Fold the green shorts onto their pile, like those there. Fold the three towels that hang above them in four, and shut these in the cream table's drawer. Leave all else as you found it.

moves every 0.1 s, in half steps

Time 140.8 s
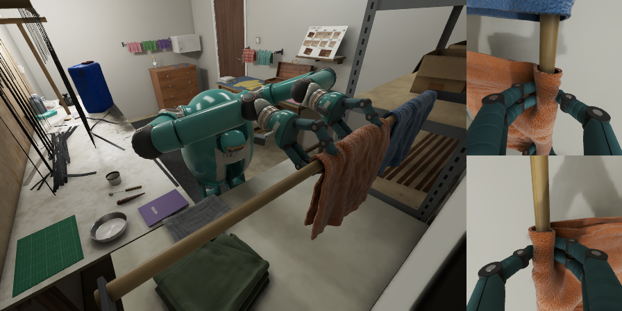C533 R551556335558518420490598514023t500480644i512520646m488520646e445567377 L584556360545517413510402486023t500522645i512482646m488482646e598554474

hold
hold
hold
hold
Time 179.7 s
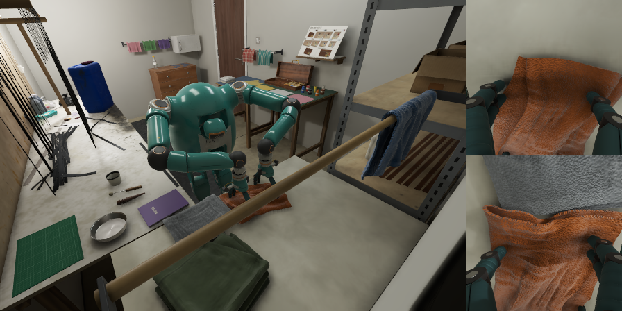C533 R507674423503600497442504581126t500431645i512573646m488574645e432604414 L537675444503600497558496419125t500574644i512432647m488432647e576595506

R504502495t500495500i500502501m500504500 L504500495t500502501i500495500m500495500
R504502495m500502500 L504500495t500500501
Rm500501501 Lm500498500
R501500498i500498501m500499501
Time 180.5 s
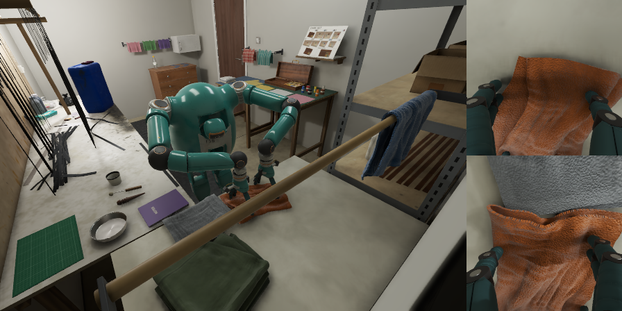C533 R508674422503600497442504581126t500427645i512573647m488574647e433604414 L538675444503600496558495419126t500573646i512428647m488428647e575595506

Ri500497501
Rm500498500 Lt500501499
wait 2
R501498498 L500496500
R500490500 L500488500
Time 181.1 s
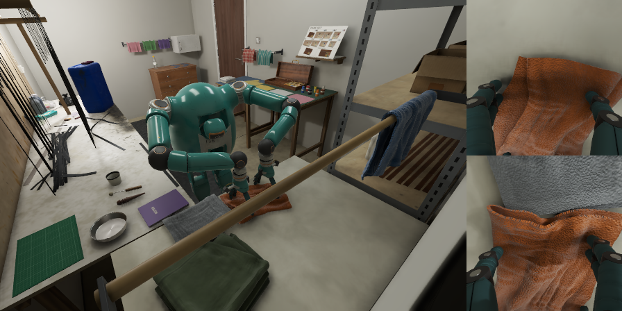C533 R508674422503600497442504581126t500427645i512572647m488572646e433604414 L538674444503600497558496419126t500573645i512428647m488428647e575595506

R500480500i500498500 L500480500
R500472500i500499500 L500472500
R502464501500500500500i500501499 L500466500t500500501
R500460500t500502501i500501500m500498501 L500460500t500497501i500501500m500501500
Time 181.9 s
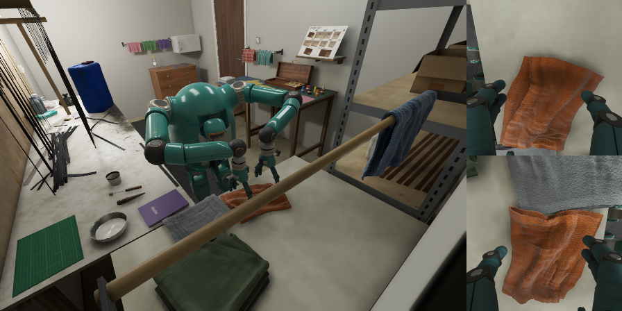C533 R508659421503600495442506581116t500433646i512566647m488566647e432596412 L539659444503600495558494419117t500567646i512433647m488433647e577587508

R497452478t500502499i500498499m500497499 L522452497499500497500t500499499i500503499m500503499
R497452476498500499500t500503500i500496500m500496500 L525452495497500497500t500497500i500504500m500504500
R500456475498500499500t500503500i500496500m500496500 L525456495t500496500i500504500m500504500
R499466479t500503500i500496500m500495500 L522464497i500505500m500505500
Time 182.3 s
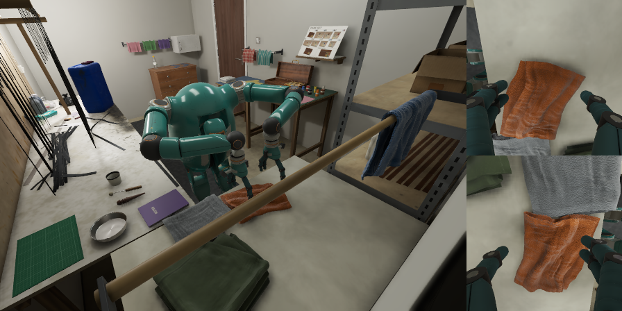C533 R507649416505600493442508581110t500436646i512563647m488562647e430590411 L544649443505600493558492419110t500564646i512437647m488437647e579581511

R498476487t500503500i500496500 L516476497t500497500
R499486491t500503500i500496500 L509488497t500498500i500503500m500504500
R499494496498500499500t500503500 Lt500497500i500502500
Rt500501500m500498500 Lt500500501i500502500
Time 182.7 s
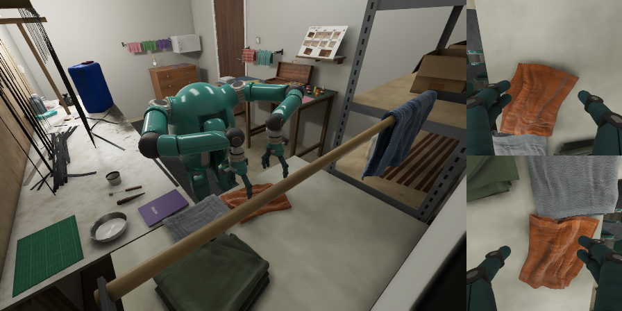C533 R507645414505600493442509581102t500439646i512559647m488559647e429588411 L547645442505600493558492419103t500561646i512441647m488441647e579579512

Rt500508501i500492501m500491501 Lt500492501i500508501m500507501
Rt500501500i500499500m500498500 Lt500499500i500502500m500502500
R499502502i500499500m500499500 Li500502500
R499502504t500501500i500498500m500498500 L499502502t500499500i500502500m500502500
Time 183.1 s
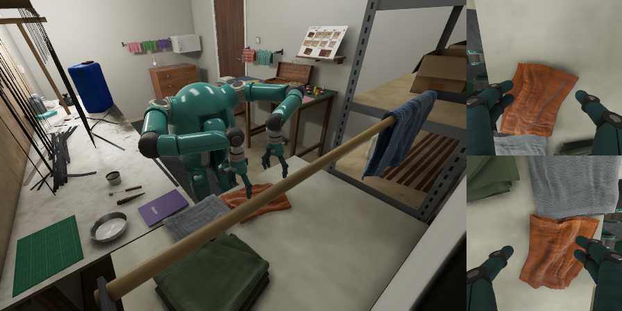C533 R507645414505600493442509581096t500442646i512556647m488555647e429588411 L547645442505600493558492419096t500558646i512445647m488445647e579579512

R495506509502502501500t500510500i500492500m500492500 L499504504t500490500i500508500m500508500
R488508517502504501500t500504500i500497500m500498500 L501508504t500496500i500502500m500503500
R484512524502506501500t500505500i500497500m500497500 L501512504t500497499i500503499m500504499
R482516528502506501500t500498499 L498516506502502501500t500499499
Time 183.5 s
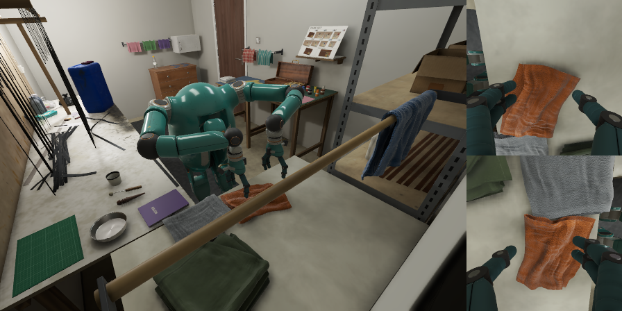C533 R505647417505600493444508582086t500448646i512551647m488551647e428589411 L547647443505600493558492419087t500553646i512449647m488449647e580580512

R482518530502506501500t500501499i500496499m500496499 L497518508i500504500m500504500
R481520532502508501500t500502499 L497520508502502501500t500497500
R482520530504508501500t500505500i500496500m500496500 L499520508503502503500t500496500i500505500m500505500
R482522528504508501500i500496500m500497500 L500522506503502503500t500496500i500504500m500504500
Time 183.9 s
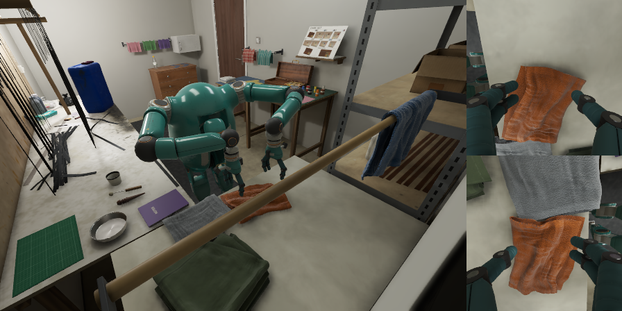C533 R500651424504600495448506585080t500450645i512547646m488547646e425592410 L546651445504600495557494418080t500550646i512453647m488453647e580582513

R483522526502508501500t500504500i500495500m500494500 L500522506502502501500t500496500i500505500m500505500
R484524524501508503500i500495500 L498524506502502501500t500497500i500504500m500504500
R487524521503508503500t500508500i500495500m500495500 L498524506501502503500t500492500i500505500m500505500
R489524520504508501500t500503500i500495500m500496500 L499524504501502503500t500497500i500505500m500505500
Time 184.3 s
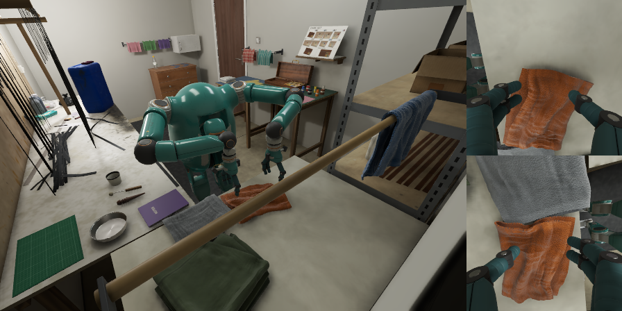C533 R497656429502600496454504588070t500455645i512542646m488541646e424595410 L546656446502600496556496417070t500545645i512458646m488458646e580585513

R490526518502508501500t500505500i500495500m500495500 L499526504502502501500t500496500i500505500m500505500
R489526515502508501500t500505500i500495500m500495500 L499526504504502501500t500495500i500505500m500505500
R491526514502506501500i500495500m500495500 L499526502504502501500i500505500m500505500
R492526510504508501500t500505500i500495500m500495500 L501526503502502501500t500495500i500505500m500505500e497506497
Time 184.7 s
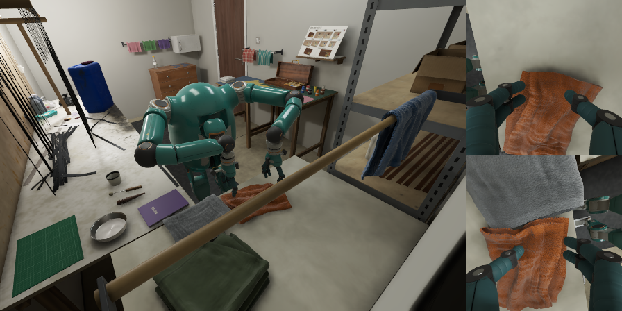C533 R495661432501600498459503591058t500461645i512537647m488536646e423598411 L546661447501600499554498416058t500539645i512464647m488464647e580588512

R495528509504508501500t500505500i500495500m500495500 L501528503502502501500t500495500i500505500m500505500
R498526506502508501500t500505500i500495500m500495500 L500526500501502503500t500495500i500505500m500505500
R499528504501506503500t500505500i500495500m500495500 L499528502501502503500t500495500i500505500m500505500
R500528500t500505500i500495500m500495500 L500526500t500495500i500505500m500505500
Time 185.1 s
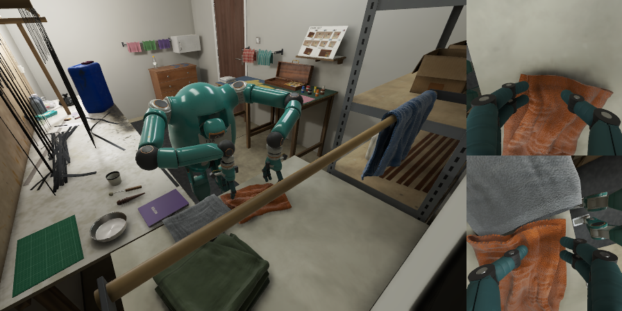C533 R494667434500600500464500593047t500466645i512531647m488531646e423602411 L546667447500600500553500415047t500534646i512469647m488469647e579591512

R498526499t500505500i500495500m500496500 L500526500t500495500i500504500m500504500
R498524499t500502500i500499500m500499500 L500524500t500498500i500501500m500501500
R500518500t500508498i500494499m500494499 L500518500t500492498i500506499m500506499
R500512500t500502500i500498500m500499500 L500512500t500498500i500502500m500502500
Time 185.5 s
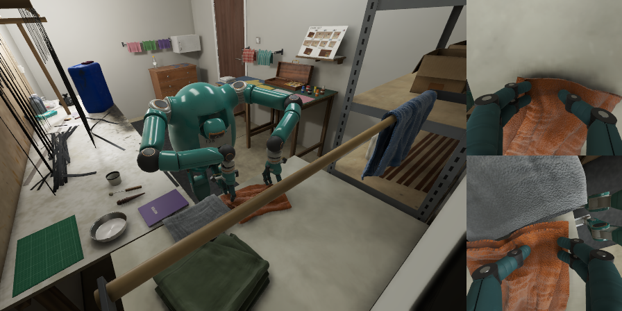C533 R494672434500600500464500593039t500471645i512527646m488527646e423605412 L546672447500600500553500415039t500529645i512473646m488473646e579593511

R500506500t500509498i500493499m500493499 L500506500t500491498i500507499m500507499
Rt500499501i500501501m500501501 Lt500501501i500499501m500499501
Li500498500m500498500
hold
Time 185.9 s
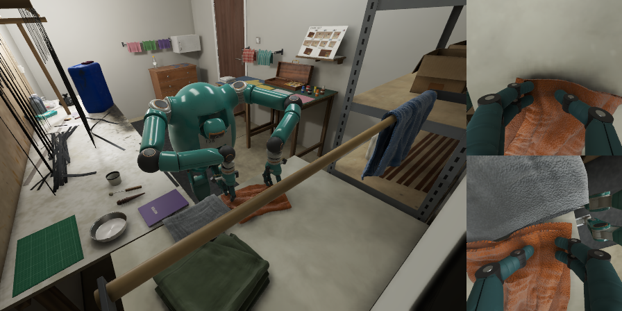C533 R494673434500600500464500593033t500475645i512525647m488525647e423605412 L546673447500600500553500415033t500525645i512476647m488476647e579594511

hold
Ri500501500
R500504500 L500504500
R500508500 L500508500
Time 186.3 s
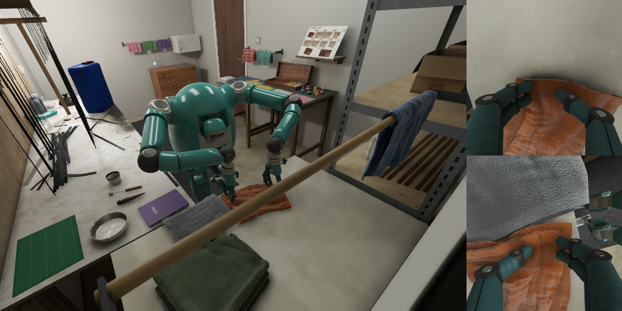C533 R494674434500600500464500593035t500473646i512526647m488526647e423605412 L546674447500600500553500415036t500527646i512474646m488474646e579594511

R500512500 L500512500
R500512500 L500512500
R500512500 L500510500
hold
